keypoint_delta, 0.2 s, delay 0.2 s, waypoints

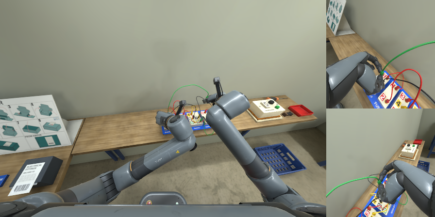R 225 387 413, -43 70 57, 87 15 46, 0, tips 17 36 108, 25 57 109, 6 45 63, -14 43 56. L 27 476 378, 33 70 63, 94 -18 -30, 0, tips 17 -37 108, 25 -58 109, 6 -46 63, -14 -43 57. Base. Head 0 48. Camera 624, 0 74 67, 100 0 0

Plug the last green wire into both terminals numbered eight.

R481506513475500473471500479t504512493i499488492m500500500r500500500 L504555492505501498497502500t503487493i499512492m500500500r500499499 B500500500 E499501
